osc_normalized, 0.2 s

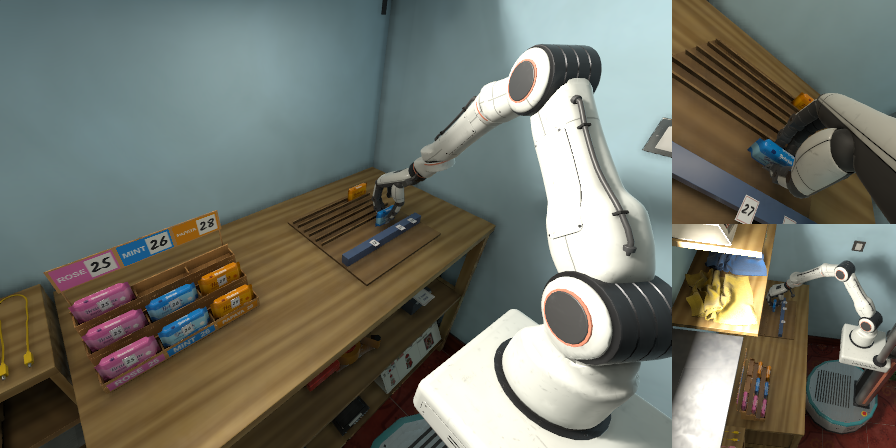R 705 -241 876, 0 -1 -100, 99 13 0, 18, tips 21 47 176, 34 87 178, 9 86 178, -14 61 79, -31 59 72. Base. Camera 56 459 1493, 65 -48 -59, -57 -82 4

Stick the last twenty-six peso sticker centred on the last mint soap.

[0.000, 0.004, -0.012, 0.000, 0.000, 0.000, 0.95, 0.005, 0.013, 0.000, -0.003, -0.009, 0.000, 0.001, -0.007, -0.004, 0.000, 0.000, 0.000, 0.000, 0.000, 0.000, 0.000, 0.000, 0.000]
